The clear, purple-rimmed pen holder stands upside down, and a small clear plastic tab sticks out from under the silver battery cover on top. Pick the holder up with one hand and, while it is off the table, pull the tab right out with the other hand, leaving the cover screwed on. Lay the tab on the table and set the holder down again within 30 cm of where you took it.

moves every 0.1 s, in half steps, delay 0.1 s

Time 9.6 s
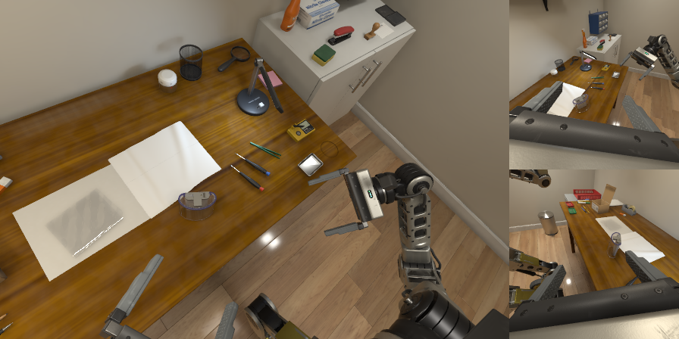C561 R566638299413545478463471588110e647663270 L501599255533536587586527456110e448636180

hold
R490506503
R475516509496502501500
R458528515492504501500
R442538521490508503500
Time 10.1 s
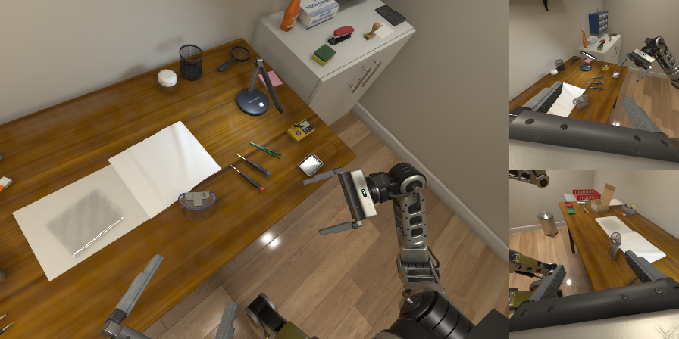C561 R563640300413544478463472589110e646663271 L501599255533536587586528456110e448636180

R431546525488510503500
R425552526484512504500
R421556526482512504500
R421558526482512504500
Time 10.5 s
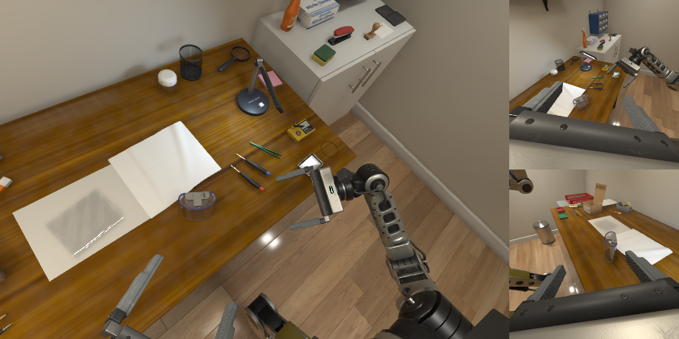C561 R548651305410540480470481594110e641666273 L501599255533536587586528456110e448636180

R420558524482514504500
R420558522482514504500e441534495
R420560518484512504500
R421562516486512504500
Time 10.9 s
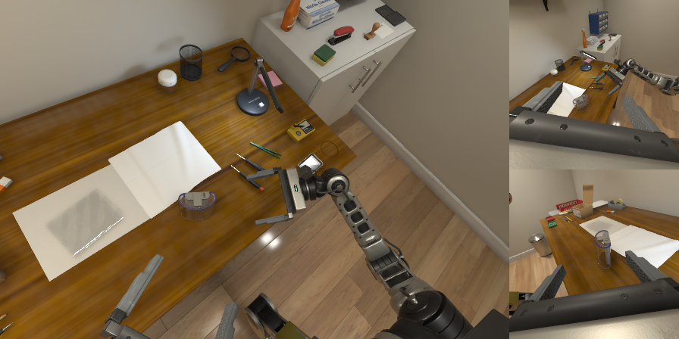C561 R530663310408534483479493598110e630672274 L501599255533536587586528456110e448636180

R429558513488510503500
R438552508492506503500
R454542502496504501500
R471528498
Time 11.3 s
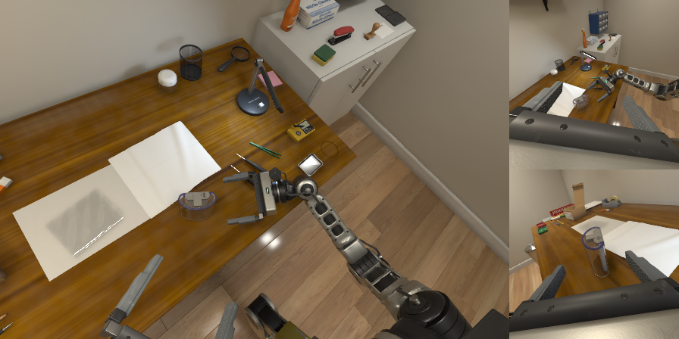C561 R516675312406531485484500599110e619677272 L501599255533536587586528456110e448636180

R486514500
R494506501
hold
hold
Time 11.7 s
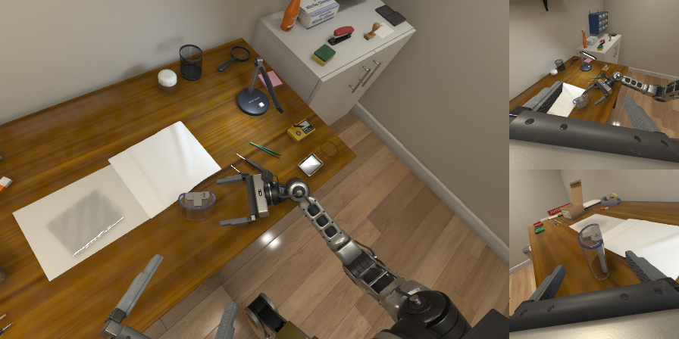C561 R513678312406531486485500599110e616678272 L501599255533536587586528456110e448636180

hold
R490508497500500500470
R473516493
R455520492500502500500
R442522491
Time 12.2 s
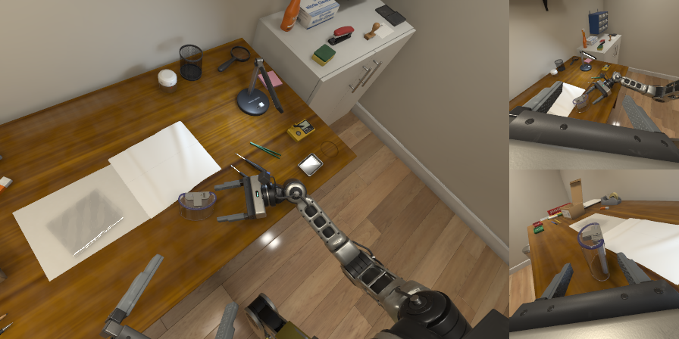C561 R511679312406531486485500599081e614678272 L501599255533536587586528456110e448636180

R444520491
R453518492e459504493
R465512494
R477506497
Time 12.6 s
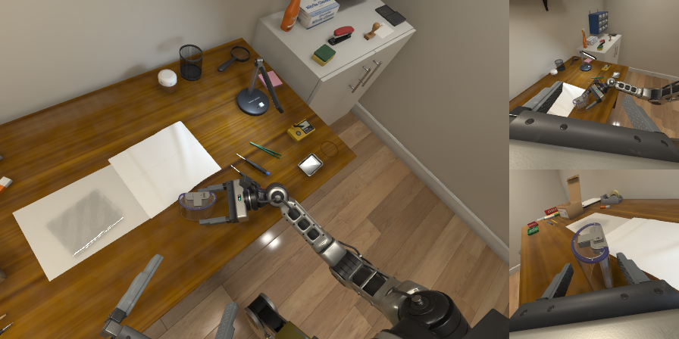C561 R499684309406531486486500599080e605680271 L501599255533536587586527456110e448636180

hold
hold
R500500500
hold
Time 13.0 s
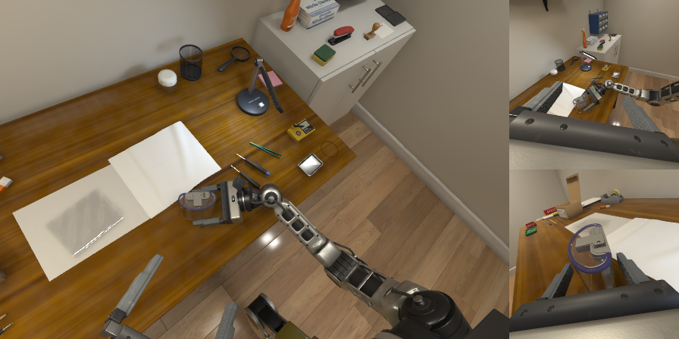C561 R496685309406531487486500599080e602680271 L501599255533536587586528456110e448636180

R500500500500500500460 L498502502500500500460
R500500500500500500460 L494512513496502502460
R500500500500500500460 L487522528493506507460
R500500500500500500490 L481536545489512511460
R500498500500500500490 L477546555486516514460
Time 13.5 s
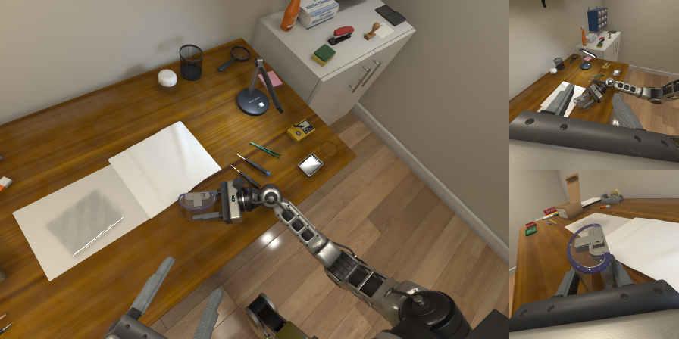C561 R496685309406531487486500599049e602680271 L500601258534539586584528454068e448637181

R500488500500500500490 L475552558482518516482
R500476500502500500500 L475552558480518521500
R502466500507496493500 L477552555480518521500
R502460498514490486500 L479552553478518521500
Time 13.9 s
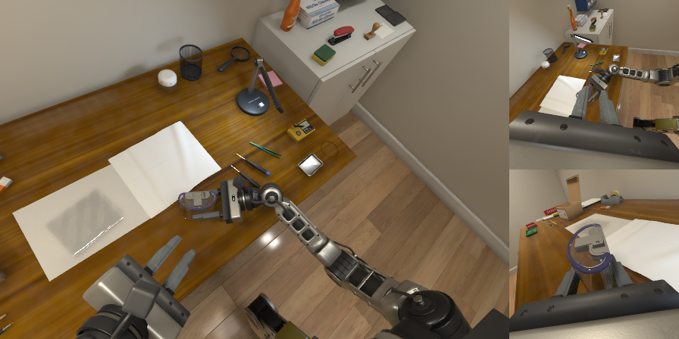C561 R496683309406531487486500599049e602679272 L495611269538551577575531442021e450636187

R504458498520488481500 L480552551478518521500
R506462497522486479500 L482552551480520521500
R508466497521486477500 L484558552480520521500
R508466497521486477500 L485562556480518521500
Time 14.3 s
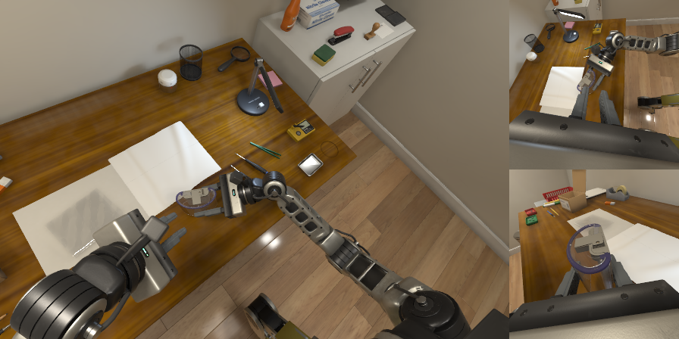C561 R497674308412545484477489597049e602674281 L490624282539570559559531425021e452632198

R509466495521486477500 L491562554482516518500
R511466495521486477500 L496560549486512514500
R513468492520488479500e480470533 L501554540491508509500
R513470492518490482500 L504542530
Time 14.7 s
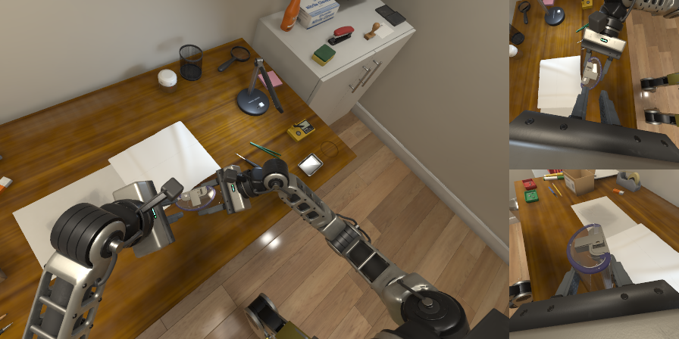C561 R499667307423562485465479591049e599667290 L488637294536582544545526415021e457629209

R511478489513492488500 L505530520
R511486491507496493500 L505520511
R507494493503498496500 L505510505
L502502502
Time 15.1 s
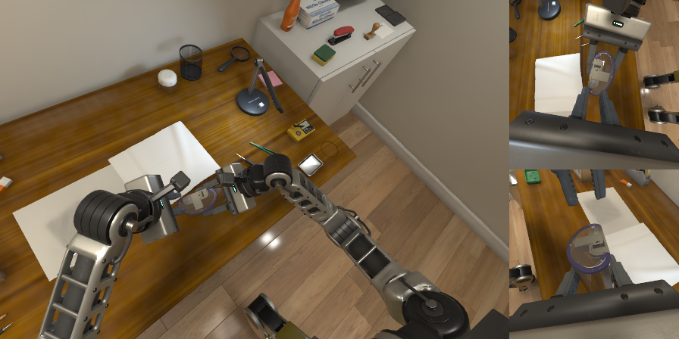C561 R501663306430571487457474587049e597663294 L488644298535584542543526413021e460631212

R500498500
hold
hold
hold
L501506504500500500496
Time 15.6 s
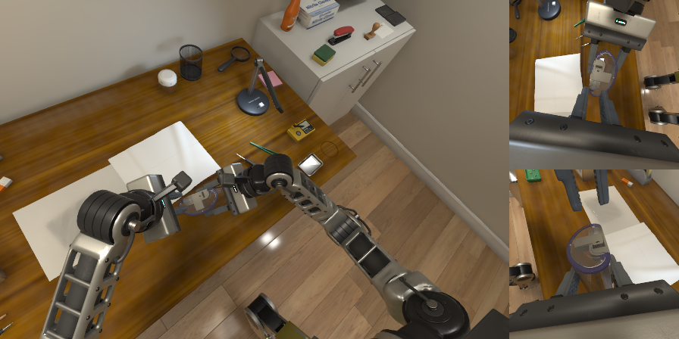C561 R502662305432572487457474586049e597662295 L489645299535584543543526414021e460631212

L503514508
L505522511502500500500
L506524513
L506522513
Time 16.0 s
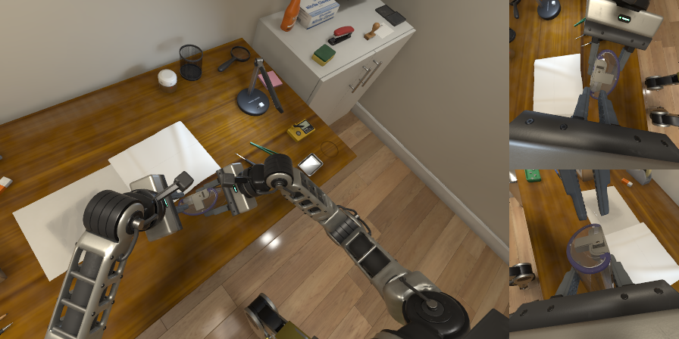C561 R502662305432572487457474586049e597662295 L490648301535583543543527414017e460632212

L507518511
L505512505
L502508504
hold
